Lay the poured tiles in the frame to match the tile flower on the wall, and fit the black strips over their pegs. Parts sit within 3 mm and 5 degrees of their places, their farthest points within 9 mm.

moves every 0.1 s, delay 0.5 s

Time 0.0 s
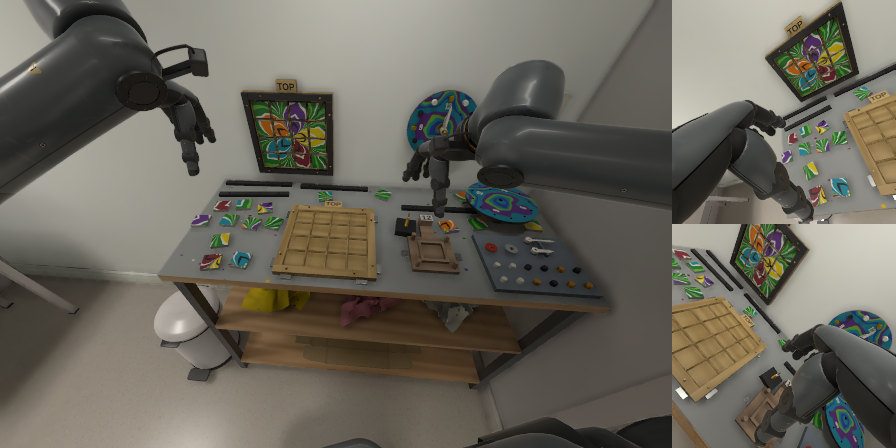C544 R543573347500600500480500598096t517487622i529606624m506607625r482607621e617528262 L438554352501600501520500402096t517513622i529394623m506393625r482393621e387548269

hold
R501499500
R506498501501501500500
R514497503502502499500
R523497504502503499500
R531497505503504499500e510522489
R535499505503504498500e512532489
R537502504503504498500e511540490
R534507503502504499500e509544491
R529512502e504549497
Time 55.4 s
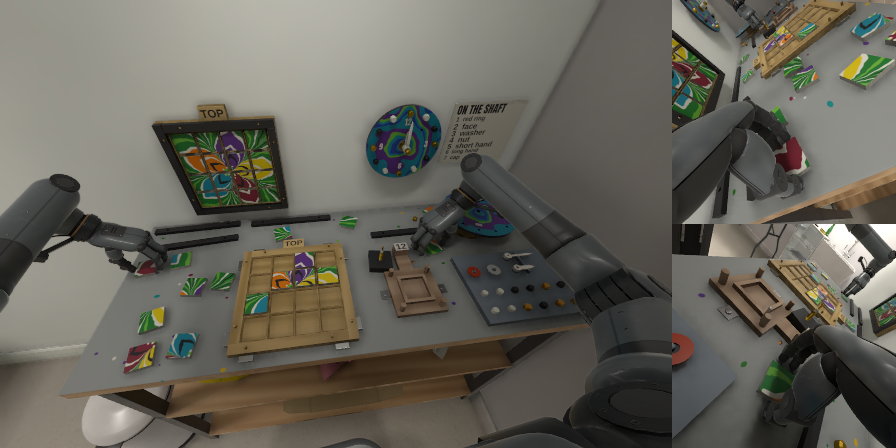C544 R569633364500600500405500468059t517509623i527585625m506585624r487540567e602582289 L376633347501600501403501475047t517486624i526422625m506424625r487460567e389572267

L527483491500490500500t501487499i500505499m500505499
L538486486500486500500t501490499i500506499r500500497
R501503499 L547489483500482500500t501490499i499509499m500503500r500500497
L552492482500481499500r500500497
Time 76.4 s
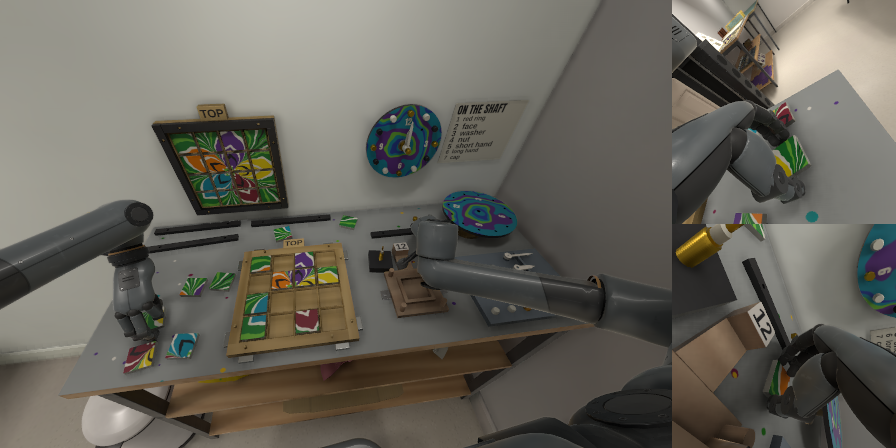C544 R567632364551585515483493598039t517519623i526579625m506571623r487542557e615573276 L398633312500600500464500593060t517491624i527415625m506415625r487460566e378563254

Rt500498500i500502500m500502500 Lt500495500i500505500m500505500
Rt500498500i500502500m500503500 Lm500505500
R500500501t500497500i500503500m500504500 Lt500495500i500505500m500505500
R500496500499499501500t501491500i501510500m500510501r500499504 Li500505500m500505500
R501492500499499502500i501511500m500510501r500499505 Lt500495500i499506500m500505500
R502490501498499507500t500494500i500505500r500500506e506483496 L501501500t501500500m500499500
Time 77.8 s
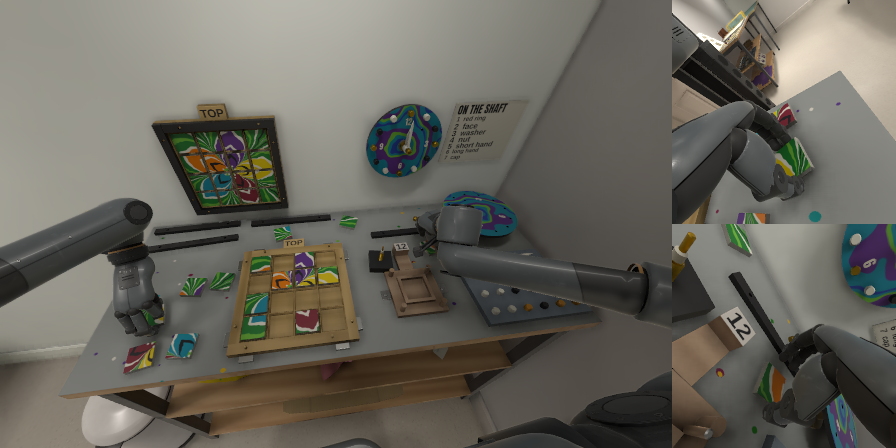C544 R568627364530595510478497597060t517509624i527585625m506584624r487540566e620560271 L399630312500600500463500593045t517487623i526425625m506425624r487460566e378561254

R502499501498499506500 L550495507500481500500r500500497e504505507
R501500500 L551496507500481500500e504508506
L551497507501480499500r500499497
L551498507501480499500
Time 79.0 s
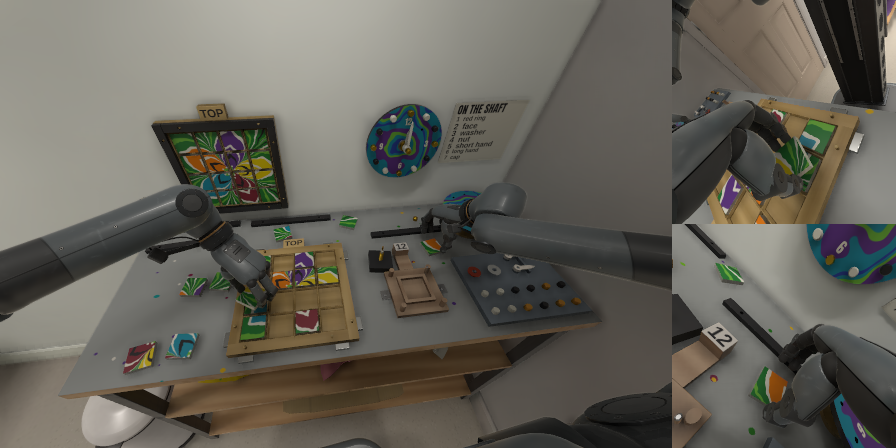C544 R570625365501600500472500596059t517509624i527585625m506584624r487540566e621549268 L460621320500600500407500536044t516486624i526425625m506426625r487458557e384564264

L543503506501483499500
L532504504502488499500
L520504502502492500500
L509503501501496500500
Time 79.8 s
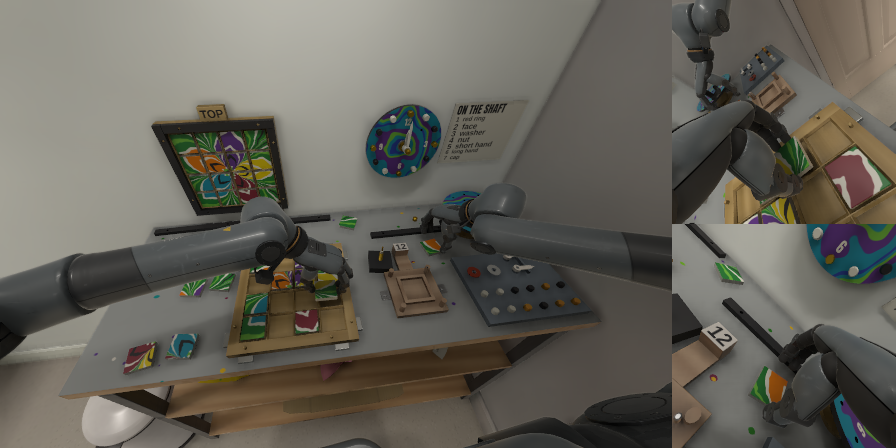C544 R570626365501600500472500596059t517509624i527585625m506584624r487540566e621549268 L496623325501600501400501490044t516486624i526425625m506426625r486457557e396567276

R500512500500500501500 L500505501500503500500
R500515501500499501500 L500510501
R500514500 L500513500500501500500
R499510500 L500510500500501500500
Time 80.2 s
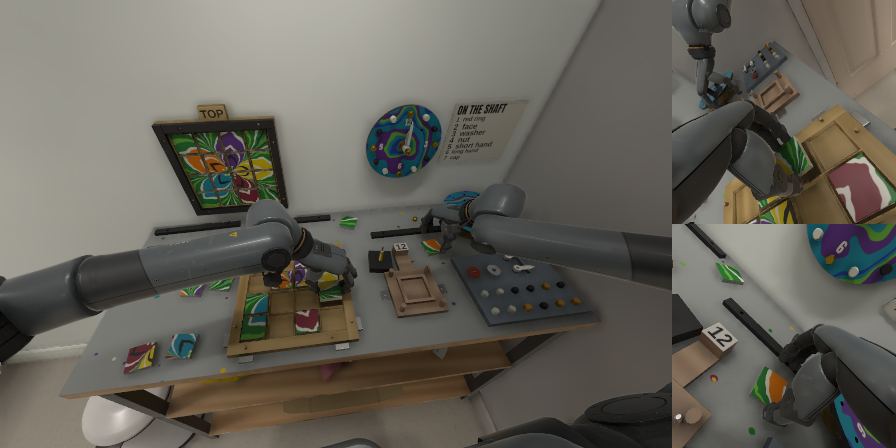C544 R570626365501600500472500596059t517509624i527585625m506584624r487540566e621549268 L498623325501600501401501488044t516486624i526425625m506426625r486457557e397568277

R500506500 L500506500
R500503500
hold
hold
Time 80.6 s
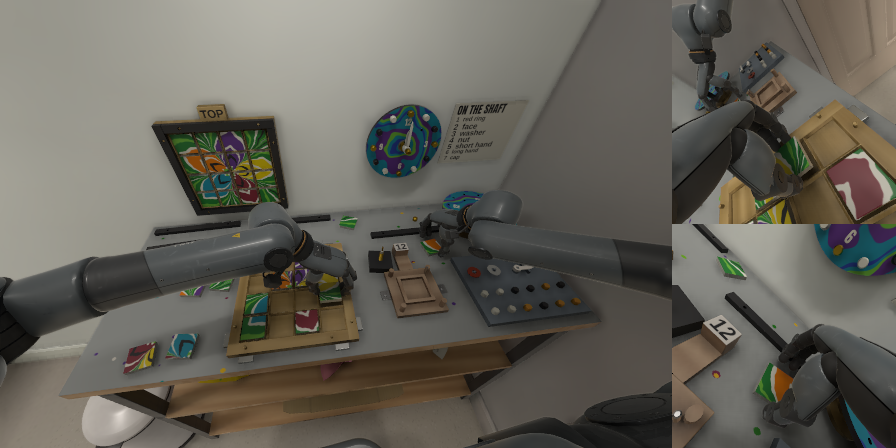C544 R570631365500600500471500596059t517509624i527585625m506584624r487540566e621554268 L498627326501600501400501491044t516486624i526425625m506426625r486457557e398570277

Rt500503500i500497500m500498500 Lt501492500i500504500m500504499
Rt500505500i500495500m500495500 Lt500497500i500501500m500502500
Lt500501500i500499500m500499500
Rt500505500i500495500m500495500 Li500498500m500498500
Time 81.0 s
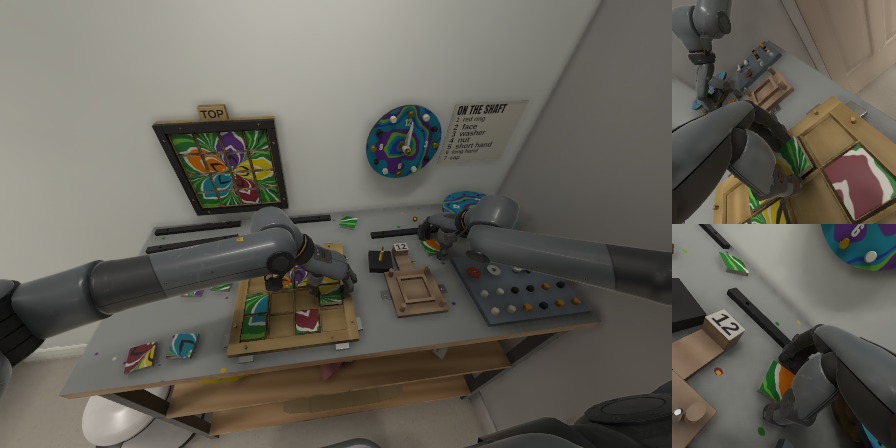C544 R570633365500600500471500596060t517508624i527585625m506584624r487540566e621555269 L498629326501600501400501492044t516486624i526425625m506426625r486457557e399571278

Rt500505500i500495500m500496500 Lt500501500i500497500m500497500
Rt500505500i500495500m500496500 L500500500t500502500i500497500m500497500
Rt500505500i500495500m500496500 L498494499500501500500t500505500i501492500m500492500r500501502
R501501500t500505500i500495500m500496500 L493488498500503500500i501490500m500490500r500501505
R501500499t500501500i500495500m500499500 L479486494500509500500t501502500i501494500m500493500r500501505
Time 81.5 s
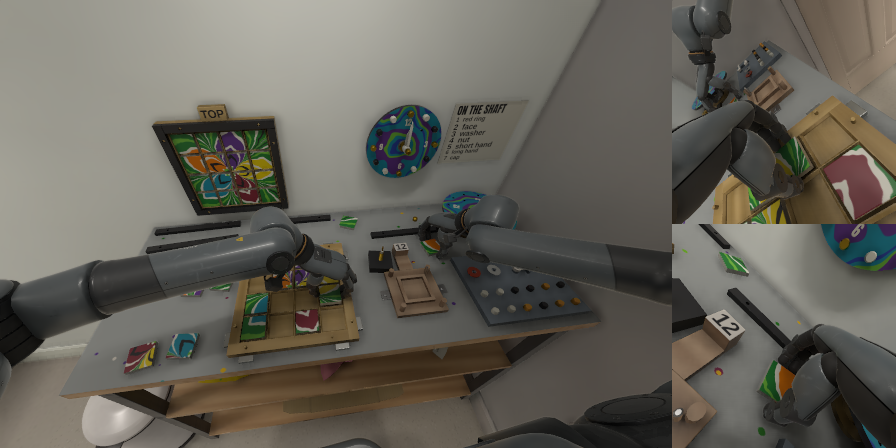C544 R570633365500600500471500596053t517510623i527581625m506579624r487540566e621555269 L498629326501600501400501492047t516488624i526425625m506425625r486457557e399571278

R500498499i500499500 L465488489500515500500m500497500r500501505
R500492500t500505500i500498500m500498500 L456492485499518500500r500501505
R499483500t501510499i500497499m500496499r500500498 L453494483499519500500t500499500m500501500r500501505
R500469500t501513499i500496499m500495499r500500497 L452496483499520500500e481490479
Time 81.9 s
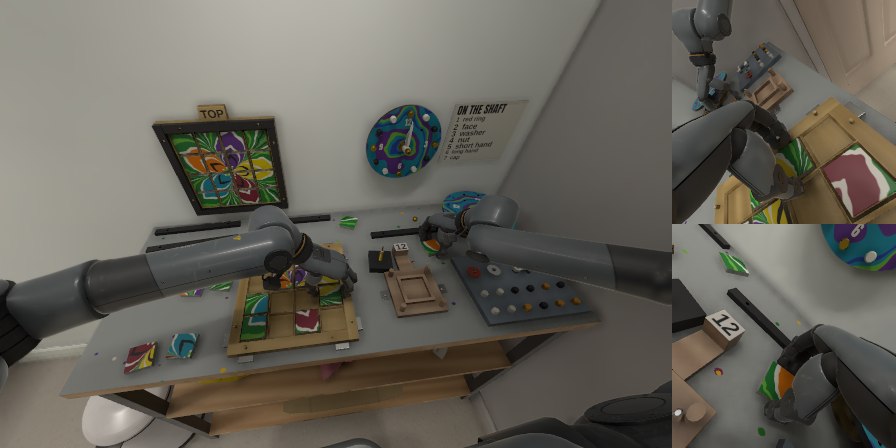C544 R570633365500600500471500596046t517513624i526576625m506575624r487540566e621555269 L496626325501600501400501494058t516492624i527417625m506418625r487458558e397570277

R498457499t501511499i500495499 L452498483499520501500e483489480
R485456496500501500500t501512499i500494500m500494499r500500497 L451498483500520501500e485490480
R470464492500502500500t501511499r500500497 L452499483499519500500e486490480
R458474489500502500500i500494499 L452499483499519501500
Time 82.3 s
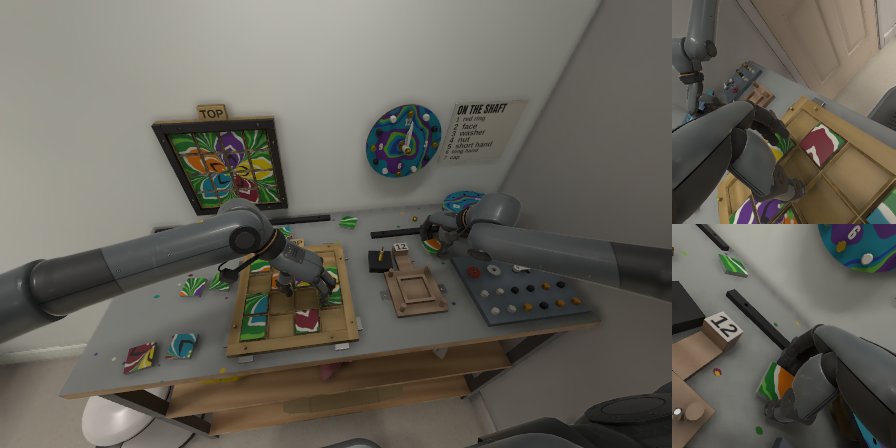C544 R570629365500600500471500596045t517513624i526575625m506575625r487540566e621552268 L478622319501600501402501518060t517492624i527415625m506415625r487460565e388566268

R451484487499502500500r500500497 L452500484499520501500
R448490487499502500500 L452501484499520501500
R447493487500502500500 L452501483499520501500
R447495486500502500500r500501498 L452501483500520501500
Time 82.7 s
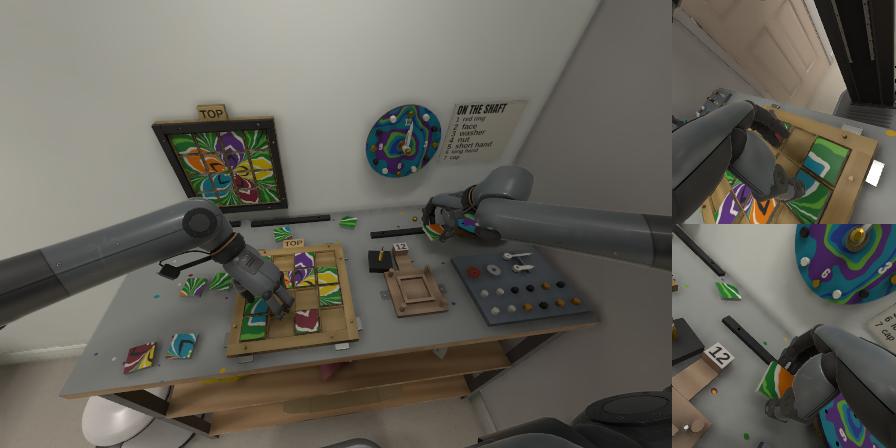C544 R563612363500600501473499596044t517514624i526575625m506575625r487540562e620542268 L458622312501600501411500546060t517491624i527415625m506415625r487460567e381561259

R446496485500502500500 L451502483500519500500
R446497486500502500500 L451502483499519500500e494489483
R448498486500502500500r500501499 L452503483499519501500e495488484
R447499486500502500500 L454504485500519501500
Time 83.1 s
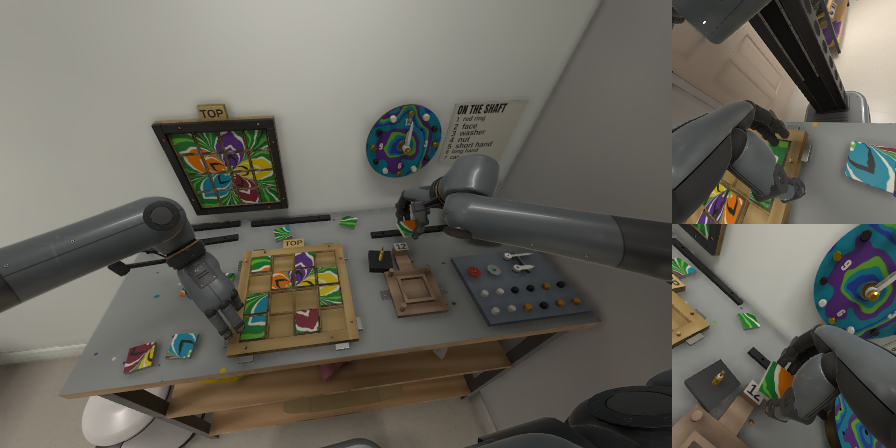C544 R541607358500600500476500597044t517514624i526575625m506575625r487540559e618555276 L437622305500600501428499570060t517491624i527415625m506415625r487460567e377558251

R448500486500502500500 L458505486500517501500
R447501486500502500500e454515531 L469505489500513501500
R448502486500503500500e452511528 L481506493500508500500
R448502486500503500500e450510524 L491504497
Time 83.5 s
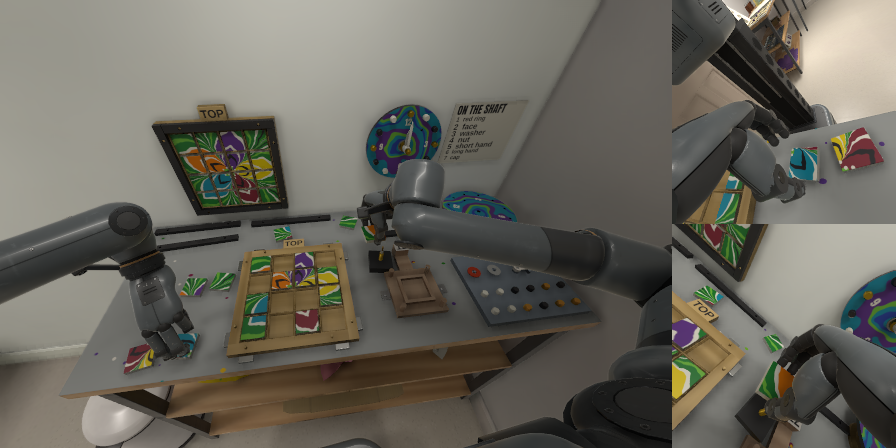C544 R518605352500600500480500598044t517514624i526575625m506575625r487541558e606570291 L416623298500600501451499587060t517491624i527415625m506415625r487460567e374553243

R448504485500502500500e448508520 L497501499499501501500
R448505486500502500500 L500500500
R448506486500502500500
R449509485500502501500
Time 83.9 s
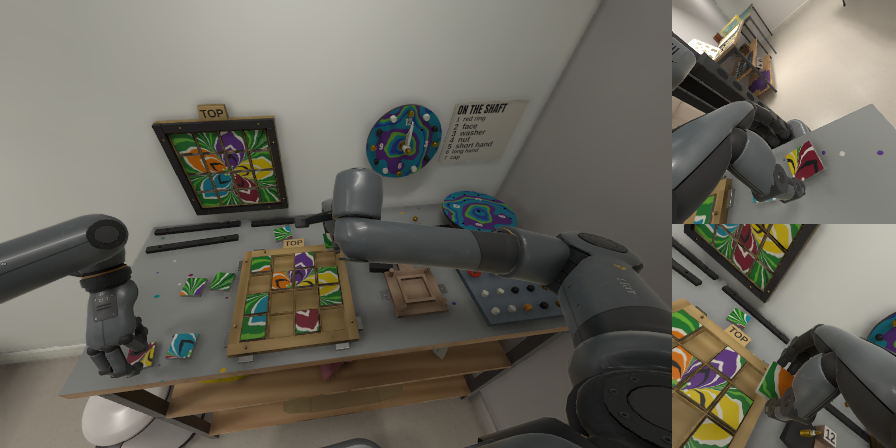C544 R497606347500600500483500599044t517514624i526575625m506575625r487542557e592576302 L403625293500600502469498595060t517491624i527415625m506415625r487460567e373551238

R452513486500502501500
R464523490e466505498
R477532494500501500500e480507496
R490530497e493508496
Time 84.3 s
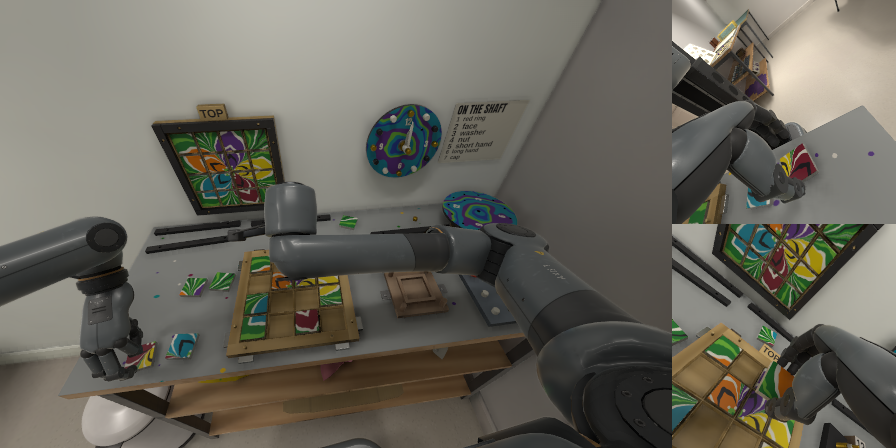C544 R471608340500600500488500599044t517514624i526575625m506575625r487542557e563580312 L402625293500600501471499596060t517491624i527415625m506415625r487460567e372551238

R498522499500500501500
R501510500
R501503500
hold
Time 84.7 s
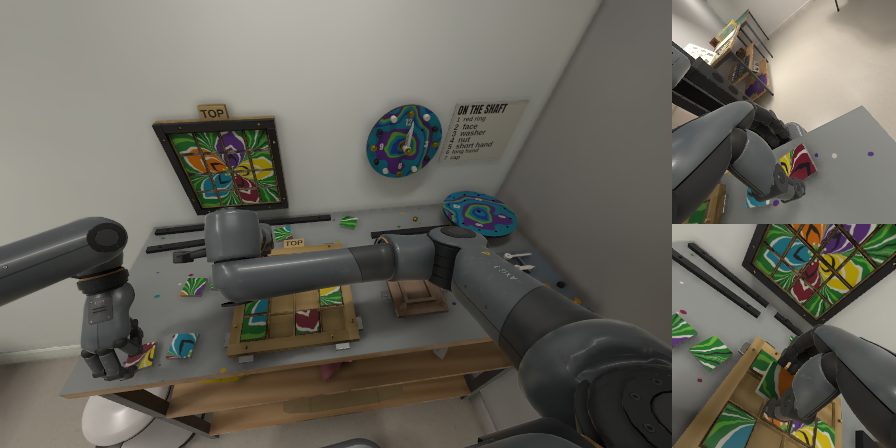C544 R455618336501600500490500600044t517514624i526575625m506575625r487542557e547583312 L402625293500600501470499596060t517491624i527415625m506415625r487460567e373551238

hold
R499506500500499500500 L501507500
R499513500500498500500 L501514501
R499512500500498500500 L501516501
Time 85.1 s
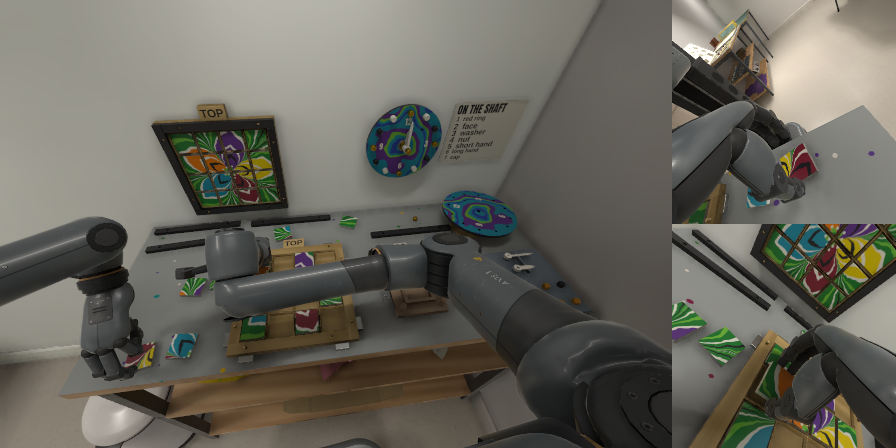C544 R454624336500600500490500600044t517514624i526575625m506575625r487542557e547585311 L402625293500600501470499596060t517491624i527415625m506415625r487460567e373551238

R500507501 L501514500
L501510500500500499500
L500506500
hold
hold
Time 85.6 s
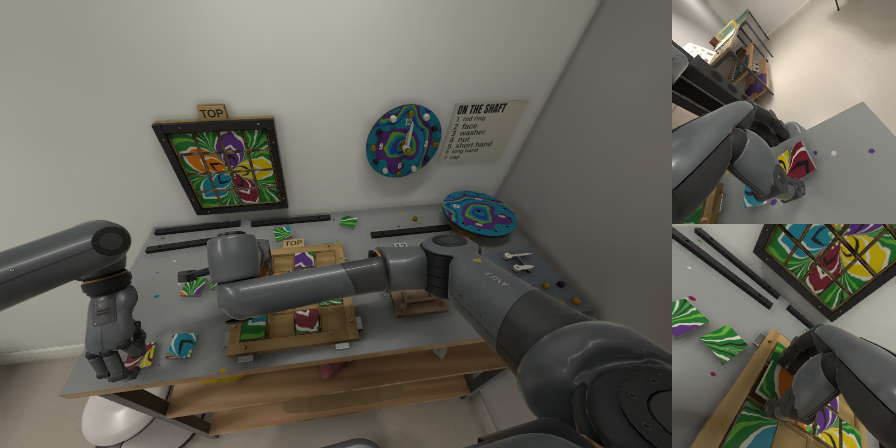C544 R454627336500600500488500599044t517514624i526575625m506575625r487542557e547586310 L402629293500600501470499596060t517491624i527415625m506415625r487460567e373554239

Rt500506500i500497500m500497499 Lt500496500i500505500m500505500
Rt499500500i500500501m500499500
Rt500499500i500501500m500501500 Li500505500
Rt500499500i500502500m500502500 Lt500496500i500505500m500505500
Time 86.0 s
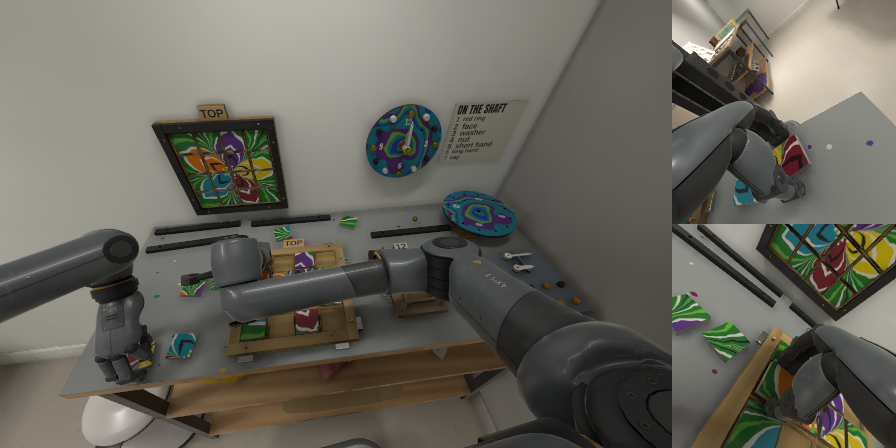C544 R454628336500600500488500599044t517514624i526575624m506575625r487542557e547587310 L402633293501600501470499596060t517491624i527415625m506415625r487460567e373555240

Rt501499500i500503500m500503500 Lt500496500i500505500m500505500
R500500500t500498500i500504500m500503500 Lt500496500i500505500m500505500
R501495501t500494500i501510500m500508500r500499504 Lt500495500i500505500m500505500
R504490502500498500500t500497500i501511500r500499505 Li500505500m500505500
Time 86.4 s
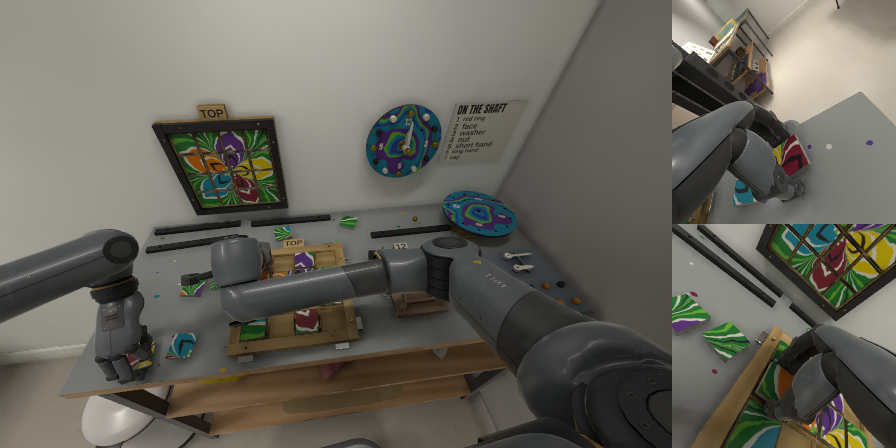C544 R454628336500600500488500599046t516513624i526575625m506575625r487542557e547587310 L402633293501600501470499596055t517490624i527419625m506419625r487460567e373555240

R513487506500494500500i501506500r500499505 L501500500t501500500i500505500m500501500
R524486512500489500500i500501500r500499505 L501498500t500499500i500501500
R535486517500485500500i500498500r500499505e546486503 L502494501t501495499i500501499m500502499r500500499
R542486519500483500500e555483499 L503489502500499500500t500489499i500503499m500504499r500500497
